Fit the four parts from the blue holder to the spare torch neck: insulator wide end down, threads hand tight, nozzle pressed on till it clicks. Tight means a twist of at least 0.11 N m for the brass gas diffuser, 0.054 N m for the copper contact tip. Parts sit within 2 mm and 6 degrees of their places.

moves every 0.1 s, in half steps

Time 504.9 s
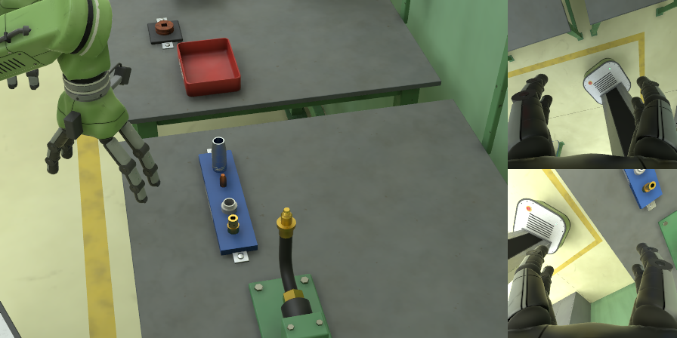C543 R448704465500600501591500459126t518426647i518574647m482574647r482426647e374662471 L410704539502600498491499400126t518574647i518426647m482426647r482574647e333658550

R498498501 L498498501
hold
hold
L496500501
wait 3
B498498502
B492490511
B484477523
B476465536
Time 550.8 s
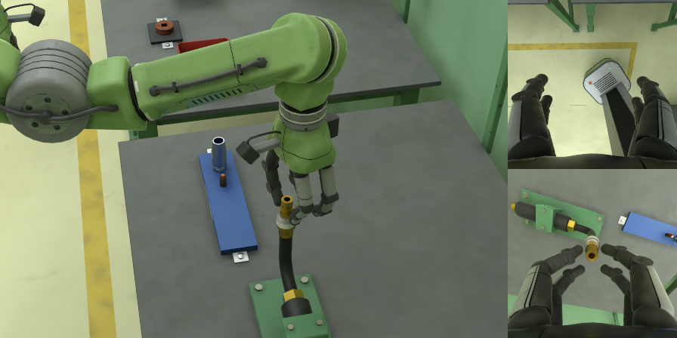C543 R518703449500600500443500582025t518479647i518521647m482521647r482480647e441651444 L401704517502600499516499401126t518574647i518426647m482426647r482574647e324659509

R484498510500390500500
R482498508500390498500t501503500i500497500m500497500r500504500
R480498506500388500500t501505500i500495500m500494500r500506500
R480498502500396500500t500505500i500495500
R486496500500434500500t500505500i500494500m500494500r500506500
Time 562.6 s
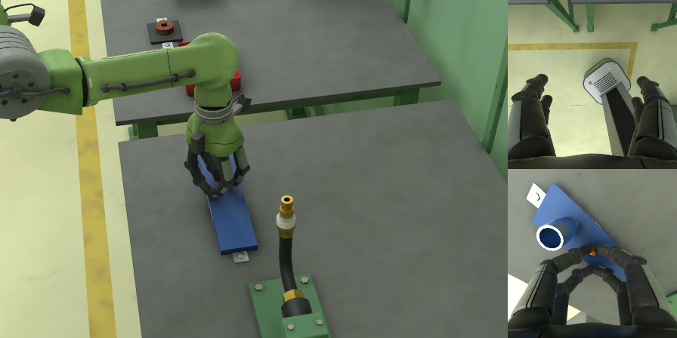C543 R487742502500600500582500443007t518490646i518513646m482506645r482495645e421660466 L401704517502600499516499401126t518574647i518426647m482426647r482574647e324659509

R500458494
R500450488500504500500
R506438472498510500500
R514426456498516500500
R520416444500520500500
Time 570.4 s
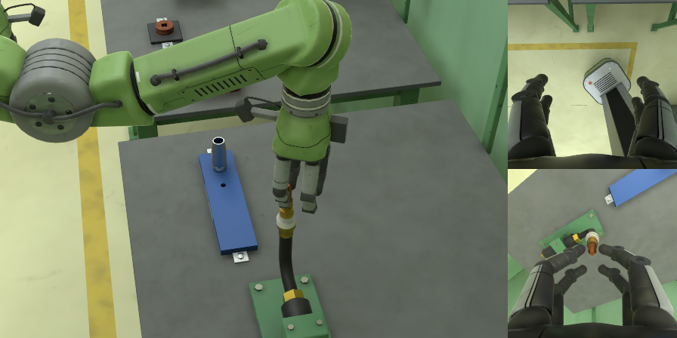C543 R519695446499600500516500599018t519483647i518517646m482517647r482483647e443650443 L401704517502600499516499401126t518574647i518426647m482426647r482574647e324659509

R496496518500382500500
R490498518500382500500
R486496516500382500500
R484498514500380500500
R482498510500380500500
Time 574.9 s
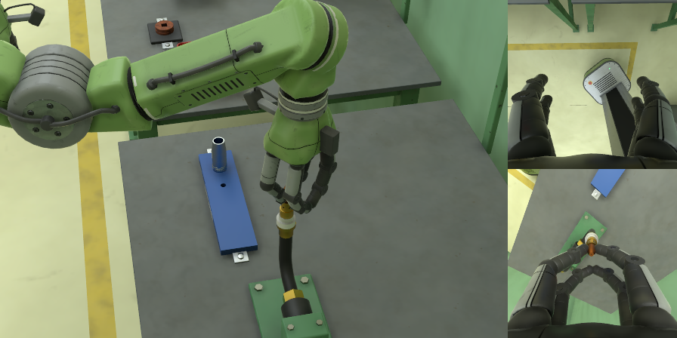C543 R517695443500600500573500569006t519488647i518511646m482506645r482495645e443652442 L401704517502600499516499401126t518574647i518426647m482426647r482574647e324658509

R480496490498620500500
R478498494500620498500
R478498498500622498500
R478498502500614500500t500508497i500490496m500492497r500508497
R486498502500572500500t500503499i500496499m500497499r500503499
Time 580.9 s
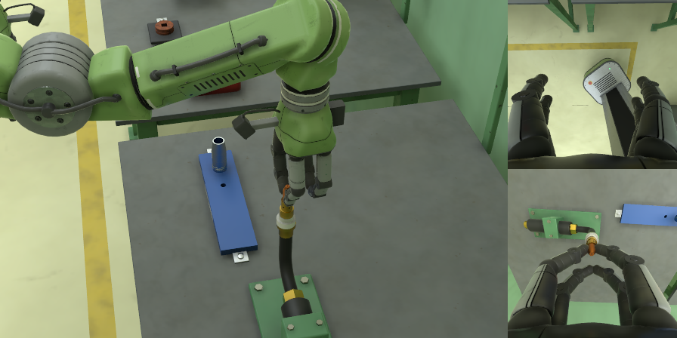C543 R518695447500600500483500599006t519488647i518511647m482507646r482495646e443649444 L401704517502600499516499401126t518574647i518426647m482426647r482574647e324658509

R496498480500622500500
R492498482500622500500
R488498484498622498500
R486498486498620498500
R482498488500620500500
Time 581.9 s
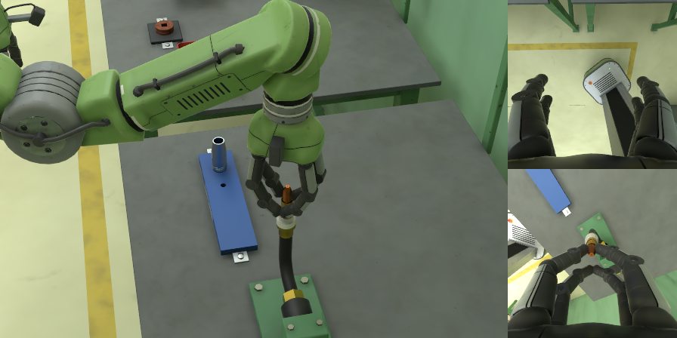C543 R513695442500600500593500463007t518488647i518511647m482507646r482495646e440658441 L401704517502600499516499401126t518574647i518426647m482426647r482574647e324658509

R494498500i500501500m500501500r500499500
R496498498500498500500t500498500i500501500m500502500r500498500
R500498498500470500500t500498499i500501499m500502499r500498499
R508498496500428500500t500497500i500502500m500503500r500497500
R514496498500396500500t500495500i500506499m500507500r500491500
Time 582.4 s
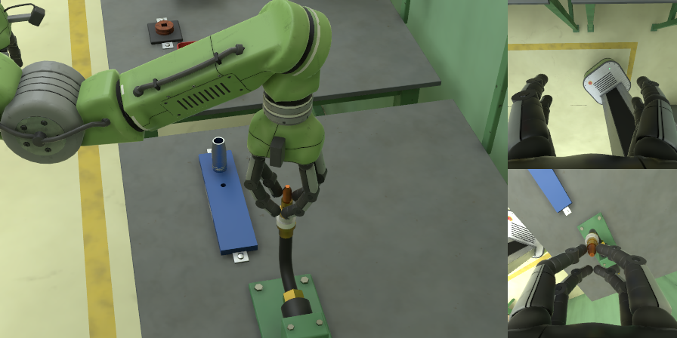C543 R513695442500600500598500480012t518485647i518513647m482509646r482492646e440657441 L401704517502600499516499401126t518574647i518426647m482426647r482574647e324658509

R514496500500384500500t500497500i500505499m500507501r500491501
R512496504500384500500t500499500i500503500
R512496508500382498500i500501500
R510496512500382498500m500502500r500498500
R508498514500382500500
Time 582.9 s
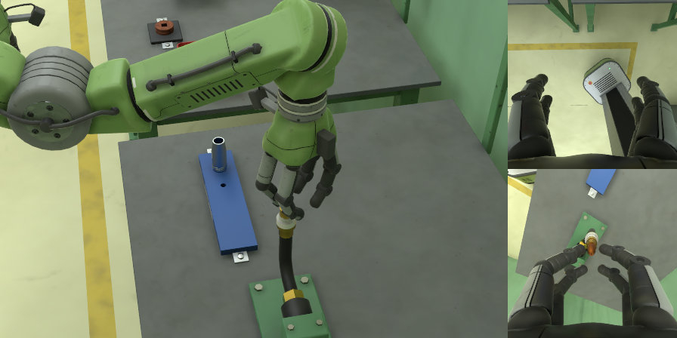C543 R518695444500600500566500575019t518483647i518518647m482516647r482484647e443652442 L401704517502600499516499401126t518574647i518426647m482426647r482574647e324658509

R504496516500382500500
R500496518500384500500
R496498518500384500500
R494498516500384500500
R490498516502384500500
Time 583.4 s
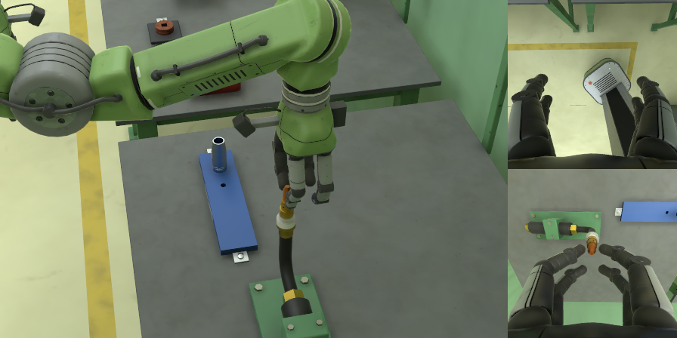C543 R519695448500600499467500594019t518483647i518518647m482517646r482483646e443649444 L401704517502600499516499401126t518574647i518426647m482426647r482574647e324658509

R486498514500382500500
R484496512500382500500
R480498510500382500500
R478498506500384500500t500506500i500494500m500495500r500505500
R478498502500384500500
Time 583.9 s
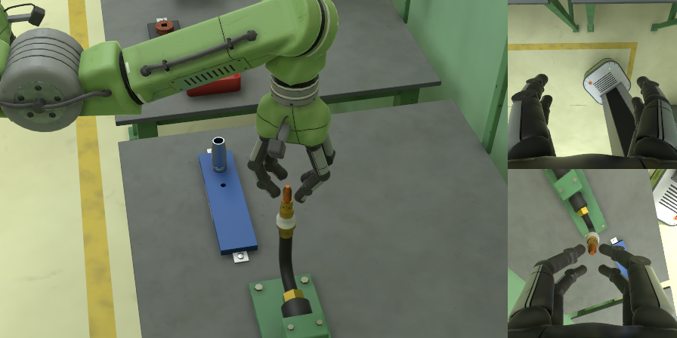C543 R515695451500600500401500517017t518484647i518517647m482517646r482484647e439648445 L401704517502600499516499401126t518574647i518426647m482426647r482574647e324658509

R482496500500408500500t500506500
R490498498500452502500t500506500i500494500m500495500r500505500
Rt500501499i500499499m500495500r500505500
Rm500495500r500505500
Rm500495500r500505500
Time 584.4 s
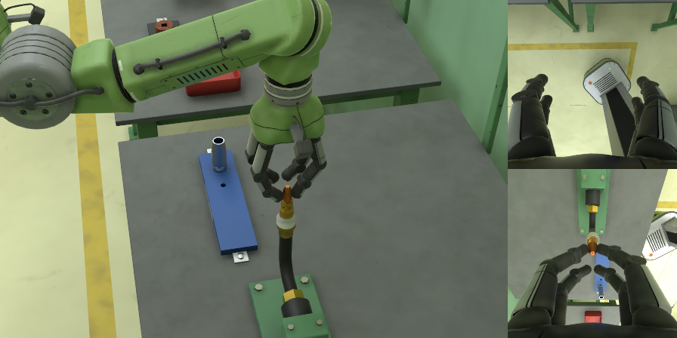C543 R513695451499600500403499475010t518488647i518514647m482509647r482491647e438647445 L401704517502600499516499401126t518574647i518426647m482426647r482574647e324658509

Rm500495500r500505500
R496496500500502498500t500505498i500493497m500495497r500505497
R498496500500510498500t500512495i500482493m500485492r500515492
R500496500500524500500t500520490i500472486m500475484r500525484
R504496500500546500500t500523488i500469483m500472482r500528482
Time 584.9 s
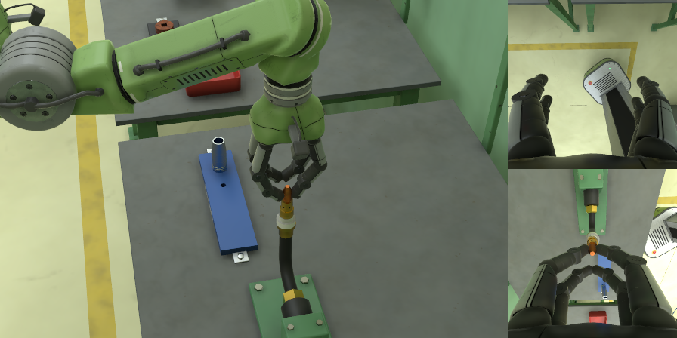C543 R513695451500600500401500483006t518489646i518512646m482505645r482495645e438648445 L401704517502600499516499401126t518574647i518426647m482426647r482574647e324658509

R508496500500564500500r500528482
R510496498500586498500
R512496494500602498500
R512496492500610500500
R510496490500612500500
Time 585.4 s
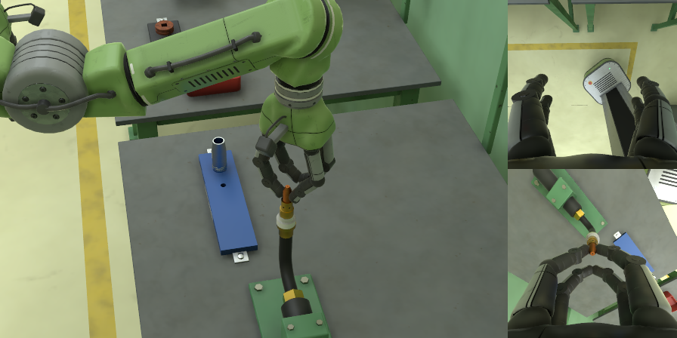C543 R517695450500600500419500558005t518490646i518511646m482505645r482495645e441649445 L401704517502600499516499401126t518574647i518426647m482426647r482574647e324658509

R506496486498614498500
R504496486498612498500
R500496484500612500500
R498496484500612500500
R494496484500612500500
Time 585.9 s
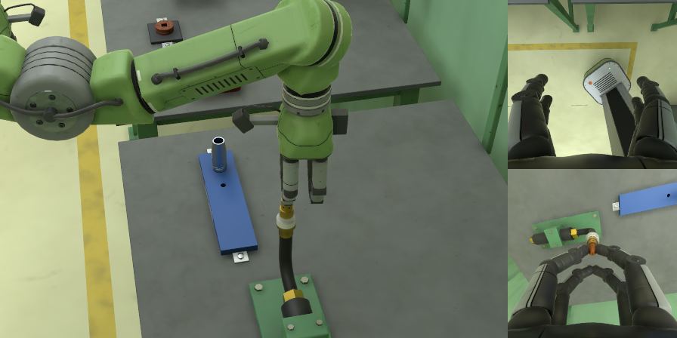C543 R519695446499600500506500600005t518490646i518511646m482505645r482495645e443650443 L401704517502600499516499401126t518574647i518426647m482426647r482574647e324658509

R490496484500612498500
R488496486500612498500
R484496488500614500500
R484496490500614500500
R482496494500610500500
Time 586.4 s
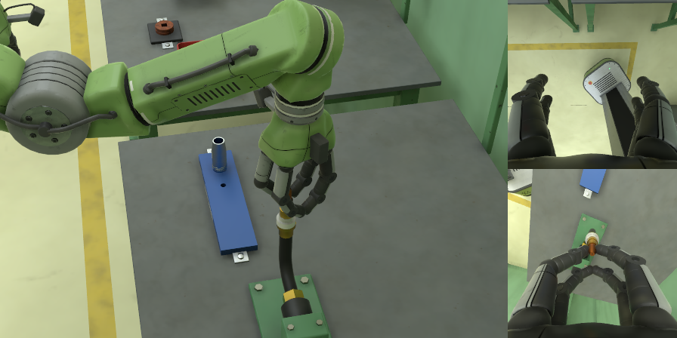C543 R516695442500600500588500547005t517490646i518511646m482505645r482495645e442654441 L401704517502600499516499401126t518574647i518426647m482426647r482574647e324658509

R482496498500602500500
R484496500500588500500
R486496504500568500500
R490496508500548500500
R494496508500526500500
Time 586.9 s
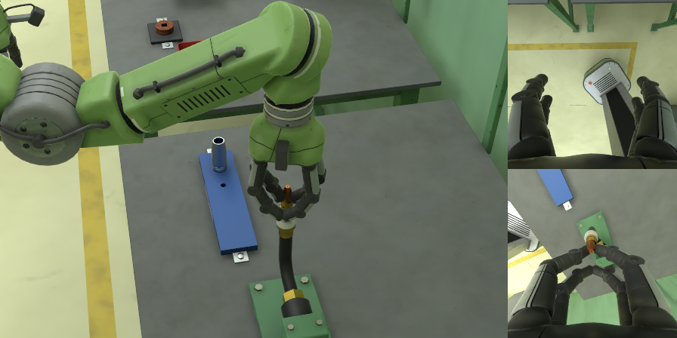C543 R513695441500600499598500478003t517490646i518509646m482505645r482495645e440658441 L401704517502600499516499401126t518574647i518426647m482426647r482574647e324658509

R496496508i499473484
R498496508502502500500i499473484
Ri498473484
Ri498473484
Rt502516492i499479489m500479488r500521488
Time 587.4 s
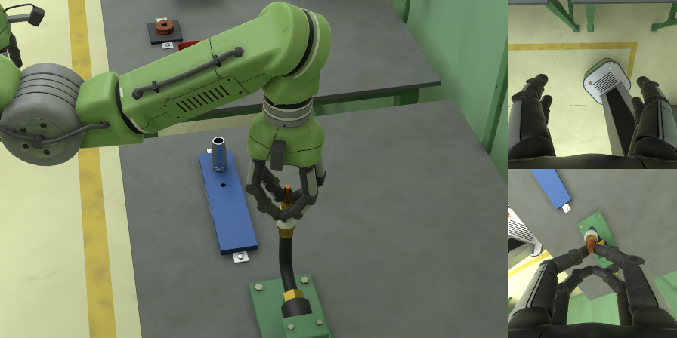C543 R513695441500600499596500474003t516490646i518509645m482505645r482495645e440658441 L401704517502600499516499401126t518574647i518426647m482426647r482574647e324658509

Rt501506498i499492497m500492497r500508497
Rt500499500i500501500m500501500r500499500
Rt500499500i500501500m500501500r500499500
Rt501499499i500502499m500502499r500499499
Rt501499499i500501499m500502499r500498499
Rt501496499i500505500m500507500r500493500
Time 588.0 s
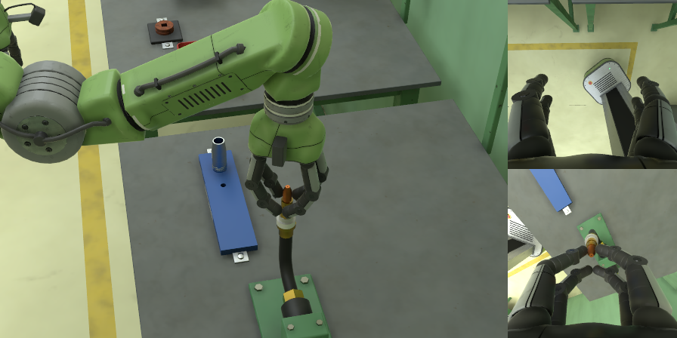C543 R513695443500600500597500474010t517486646i518512645m482508645r482492645e440657441 L401704518502600499516499401126t518574647i518426647m482426647r482574647e324658509

Rt501493500i500508501m500510501r500490501
Rt502493500i500506501r500490501
Rt501498500m500506501
hold
hold
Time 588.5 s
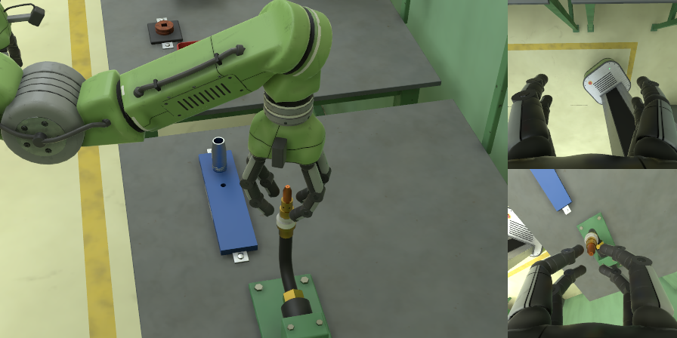C543 R513695442500600500597500474022t518481646i518519646m482518646r482482646e440658441 L401704517502600499516499401126t518574647i518426647m482426647r482574647e324658509

R496494502
R496476502
R496458502500494500500t500497500i500504500m500504500r500496500
R492458516500472496500t500493500i500507500m500508500r500493500
R488474534500444490500i500507500
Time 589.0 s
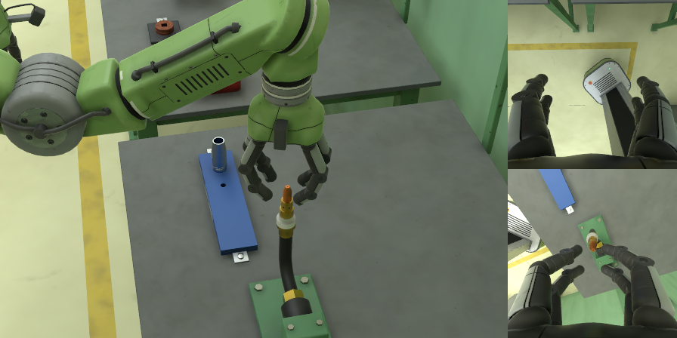C543 R513689444502600500599498487030t518477646i518523646m482523646r482477646e440655442 L401704517502600499516499401126t518574647i518426647m482426647r482574647e324658509

R486496552500416486500
R486510562498398484500
R484520566494390482500
R484522566490390480500
R484522566486390478500
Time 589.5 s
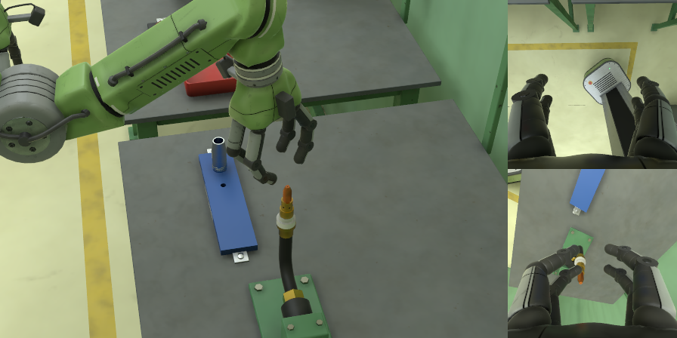C543 R510693461517599503568486572036t518474646i518526646m482526646r482475646e432663448 L401704517502600499516499401126t518574647i518426647m482426647r482574647e324658509

R484522566484388478500
R484522566480390476500
R482522564478392474500
R480524562474392472500
R478524558470394470500
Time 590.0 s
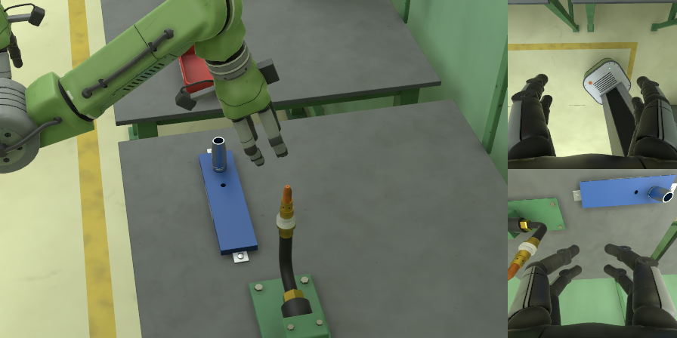C543 R507699478533594508474501596036t518474646i518526646m482526646r482474646e420672453 L401704517502600499516499401126t518574647i518426647m482426647r482574647e324658509

R476526554466398466500
R474526552464400462500
R472526550460402460500
R470526548456404456500
R468528544452408452500
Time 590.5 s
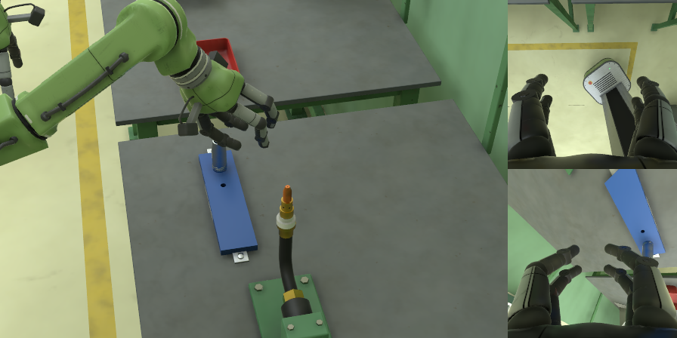C543 R501706491555582515419548533036t518474646i518526646m482526646r482474646e403681453 L401704517502600499516499401126t518574647i518426647m482426647r482574647e324658509

R466528542450410450500
R466530540446416448500
R466530538442420444500
R464530536436426440500
R466530536434430438500
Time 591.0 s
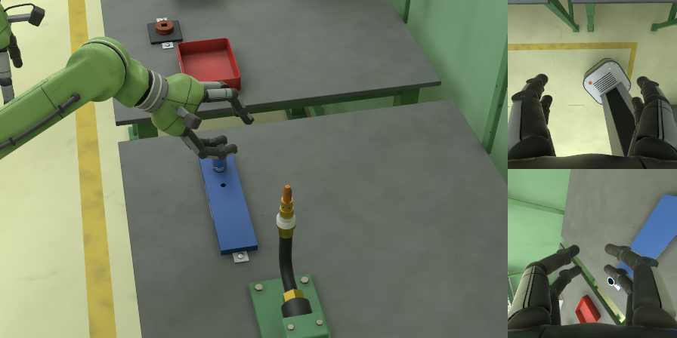C543 R493713502576560525458574447036t518474646i518526646m482526646r482474646e383688446 L401704517502600499516499401126t518574647i518426647m482426647r482574647e324658509

R466532536430434436500
R466532536428440436500
R466532536428448436500
R470528534432456438500
R474524528440466446500
